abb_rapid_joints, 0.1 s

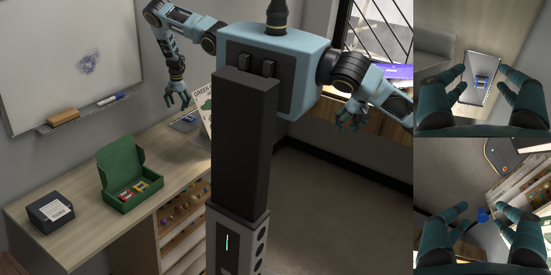R joints 36 50 -55 111 -115 83 94, 412 -165 1051, 0 21 -98, -72 68 15, 45, tips 19 -31 131, 19 31 131, -19 30 131, -19 -31 131. L joints 14 106 -75 98 -74 31 88, 214 571 987, -1 0 -100, -20 98 0, 56, tips 19 36 131, 19 -36 131, -19 -36 131, -19 36 131. Torso joints 931. Base. Camera -970 -547 1865, 65 52 -55, 62 -78 0
T_ROB_R: MoveAbsJ [36.2,49.9,-55.0,111.4,-115.3,82.8,94.0], vmax, fine, tool0;
T_ROB_R: g_MoveTo 45.4;
T_ROB_R: Set_thumb [18.6,-30.9,130.9];
T_ROB_R: Set_index [18.6,30.8,131.0];
T_ROB_R: Set_middle [-18.6,30.2,131.4];
T_ROB_R: Set_ring [-18.6,-30.7,130.8];
T_ROB_L: MoveAbsJ [14.4,105.6,-75.0,98.3,-73.9,30.5,87.7], vmax, fine, tool0;
T_ROB_L: g_MoveTo 56.0;
T_ROB_L: Set_thumb [18.6,35.9,130.5];
T_ROB_L: Set_index [18.6,-36.3,130.7];
T_ROB_L: Set_middle [-18.6,-36.1,130.9];
T_ROB_L: Set_ring [-18.6,36.3,131.0];
Set_torso [931.2];
Set_base [0.0,0.0,0.0];

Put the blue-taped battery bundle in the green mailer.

T_ROB_R: g_MoveTo 45.2;
T_ROB_R: Set_thumb [18.5,-30.9,131.1];
T_ROB_R: Set_index [18.6,31.0,131.0];
T_ROB_R: Set_ring [-18.6,-30.8,130.8];
T_ROB_L: MoveAbsJ [16.8,94.5,-66.5,86.1,-79.0,41.0,79.8], vmax, fine, tool0;
T_ROB_L: g_MoveTo 56.5;
T_ROB_L: Set_thumb [18.6,36.1,130.5];
T_ROB_L: Set_index [18.6,-36.2,130.9];
T_ROB_L: Set_middle [-18.6,-36.4,130.9];
T_ROB_L: Set_ring [-18.6,36.8,131.0];
Set_base [-0.1,0.0,0.0];
